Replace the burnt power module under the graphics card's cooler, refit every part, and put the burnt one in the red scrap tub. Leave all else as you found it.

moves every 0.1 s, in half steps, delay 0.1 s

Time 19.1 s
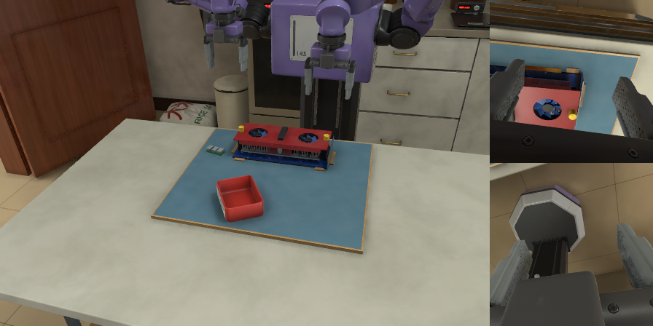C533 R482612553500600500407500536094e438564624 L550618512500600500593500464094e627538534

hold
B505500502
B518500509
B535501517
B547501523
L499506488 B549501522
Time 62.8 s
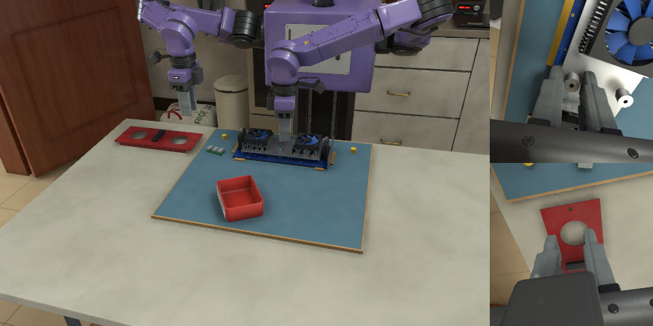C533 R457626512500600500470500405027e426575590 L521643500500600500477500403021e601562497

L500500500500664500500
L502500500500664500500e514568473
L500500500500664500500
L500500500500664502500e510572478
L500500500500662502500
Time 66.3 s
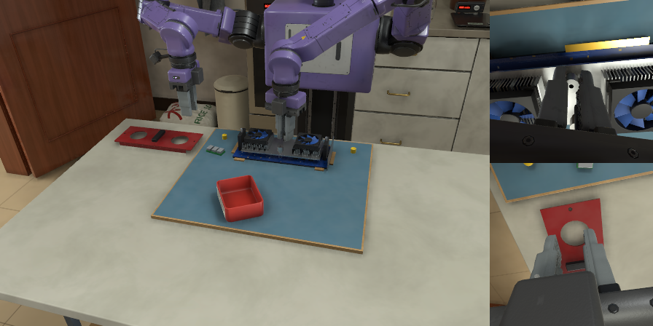C533 R457627512500600500470500405027e426575590 L521643500500600500589500454014e594547509

L500500500500336500500
L500500500500336500500
L500500500500336500500e452472573
L500500500500336498500
L500500500500344498500
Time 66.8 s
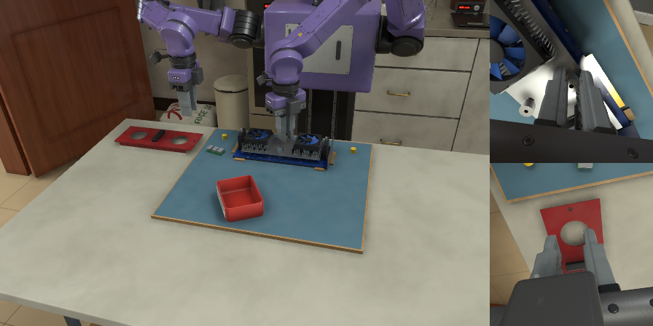C533 R457627512500600500470500405027e426575590 L521643500500600500583500556014e586539523

L500500500500382500500
hold
hold
hold
hold
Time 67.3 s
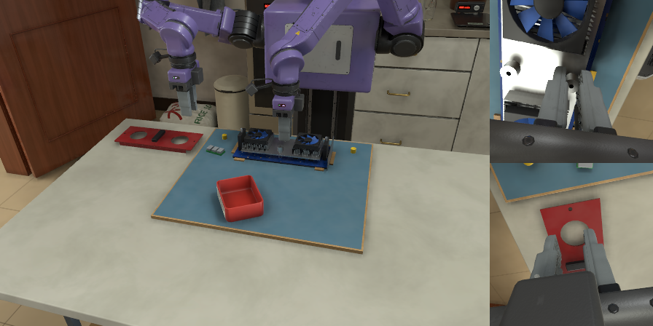C533 R457627512500600500470500405027e426575590 L521643500500600500525500597014e580537533

hold
L500500500500500500510
L500500500500500500507
L500500500500508500500
L500500500500546500500e516504475
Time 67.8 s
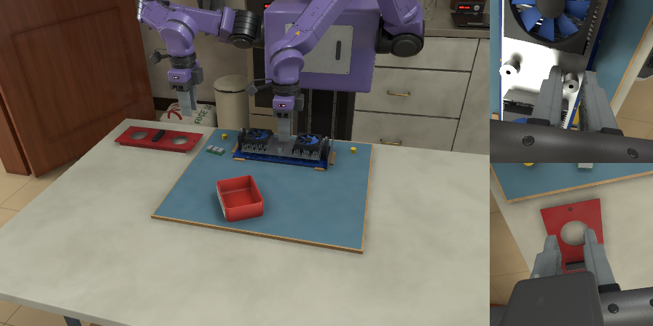C533 R457627512500600500470500405027e426575590 L521643500500600500524500597021e580537533

L500500500500594500500
L500500500500632500500
L502500500500654500500e546520427
L502500498500660500500
L500498498500662500500e547534423
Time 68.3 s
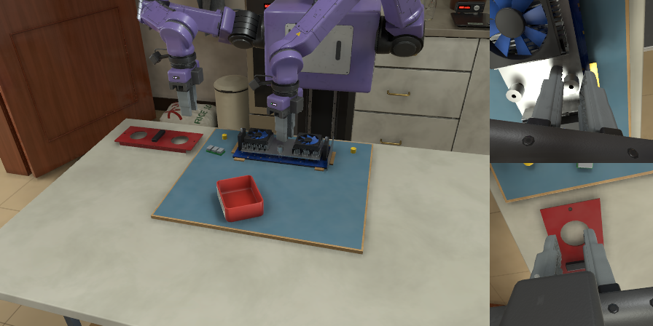C533 R457627512500600500470500405027e426575590 L521643500500600500571500570021e584539525

L500500498500662500500
L500500500500662500500e544544427
L500500500500662500500
L502500500500664500500e541554432
L500500498500664500500
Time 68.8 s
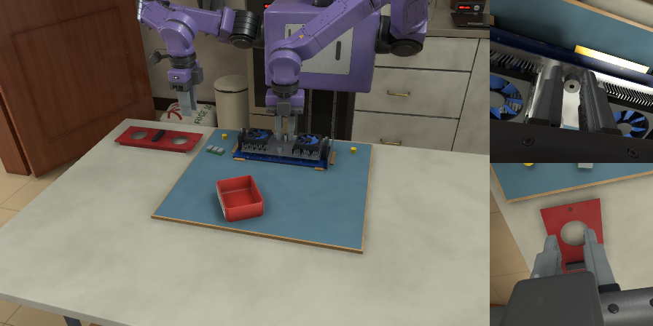C533 R457626512500600500470500405027e426575590 L521643500500600500596500472021e592546511

L500500498500664500500e536562439
L500500498500662502500
L500500500500662502500e529566448
L502500500500662500500
L502500500498664500500e521570458
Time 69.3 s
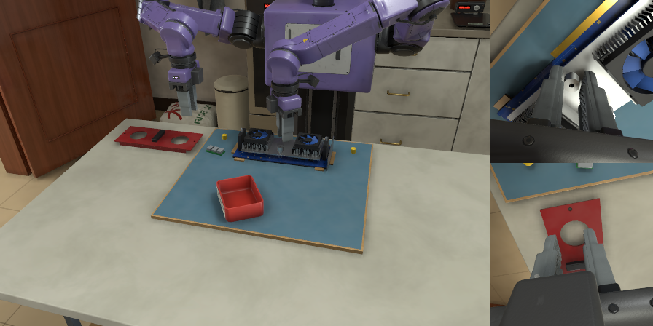C533 R457626512500600500470500405027e426575590 L521643500500600500523500403021e599557500

L500500500498664500500
L500500500500664500500
L500500500500662500500e513566471
L500500498500662500500
L500500500500662500500e510570476
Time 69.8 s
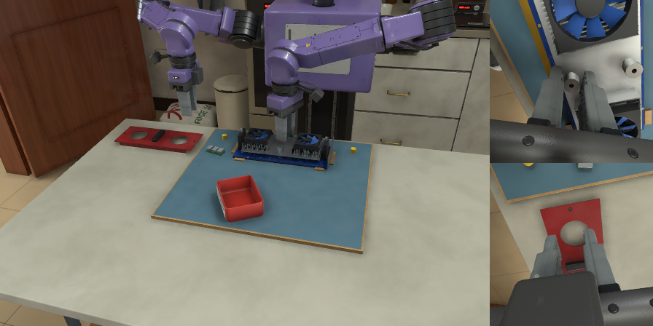C533 R457627512500600500470500405027e426575590 L521643500500600500426500433021e602569493

L500500498500664500500
L502500500500664500500e509568482
L500500500500664500500
L500500500500664500500e504570487
L500500500500656500500
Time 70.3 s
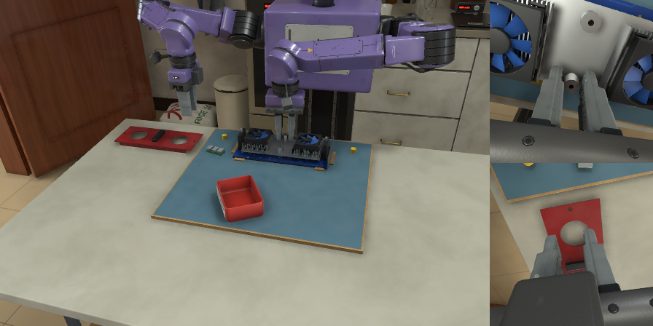C533 R457627512500600500470500405027e426576590 L521643500500600500405500532021e604582489

L500500500500616500500
L502500500500570500479
L500500500
hold
hold
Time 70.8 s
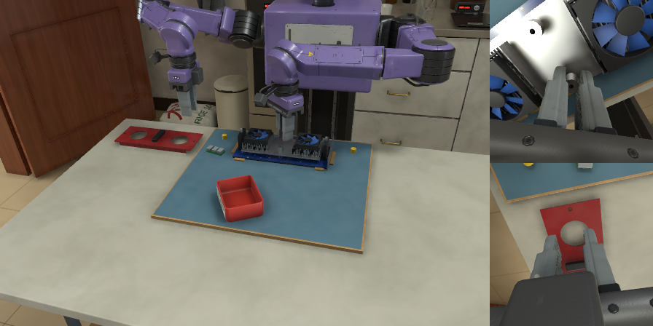C533 R457627512500600500470500405027e426575590 L521643500500600500450500586014e604590488

L500500500500492500500
L500500500500452500500e500486502
L500500500500408500500
L500500500500368500500e503454506
L500500500500348500500
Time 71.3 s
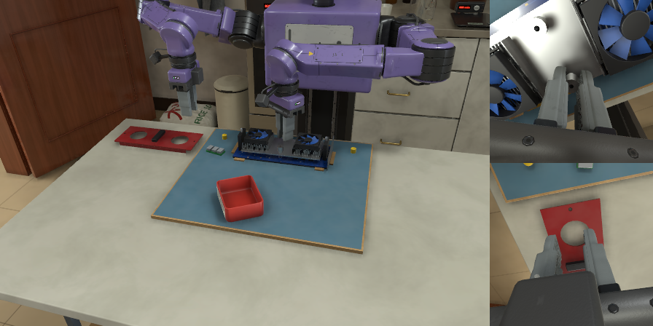C533 R457627512500600500470500405027e426576590 L521643500500600500437500577014e604588488

L500500500500342500500e500442510
L500500500500340500500
L500500500500338500500e495436517
L500500500500338500500
L500500500500338500500e490434524
